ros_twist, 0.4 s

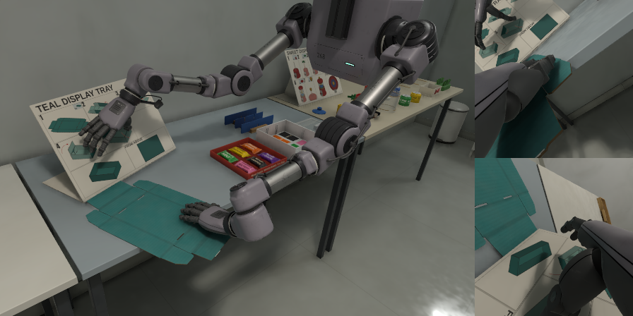R 759 -255 889, 20 -34 -92, 80 60 -5, 96, tips 16 -37 107, 29 132 105, 5 133 105, -19 133 101, -45 125 82. L 612 101 716, 8 -31 -95, -17 93 -31, 30, tips 56 -104 74, 30 -143 97, 5 -154 101, -20 -144 98, -44 -122 85. Base. Camera 997 718 1378, -52 -70 -49, -82 57 6

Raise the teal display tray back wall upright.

right_twist: {linear: {x: -0.048, y: 0.012, z: -0.095}, angular: {x: -0.01, y: 0.01, z: -0.06}}
right_gripper: {position: 0.096}
right_thumb: {thumb_x: 0.000, thumb_y: 0.000, thumb_z: 0.000}
right_index: {index_x: 0.000, index_y: 0.000, index_z: 0.000}
right_middle: {middle_x: 0.000, middle_y: 0.000, middle_z: 0.000}
right_ring: {ring_x: 0.000, ring_y: 0.000, ring_z: 0.000}
right_little: {little_x: 0.000, little_y: 0.000, little_z: 0.000}
left_twist: {linear: {x: 0.000, y: 0.000, z: 0.000}, angular: {x: 0.00, y: 0.00, z: 0.00}}
left_gripper: {position: 0.015}
left_thumb: {thumb_x: 0.000, thumb_y: 0.000, thumb_z: 0.000}
left_index: {index_x: 0.000, index_y: 0.000, index_z: 0.000}
left_middle: {middle_x: 0.000, middle_y: 0.000, middle_z: 0.000}
left_ring: {ring_x: 0.000, ring_y: 0.000, ring_z: 0.000}
left_little: {little_x: 0.000, little_y: 0.000, little_z: 0.000}
cmd_vel: {linear: {x: 0.000, y: 0.000}, angular: {z: 0.000}}
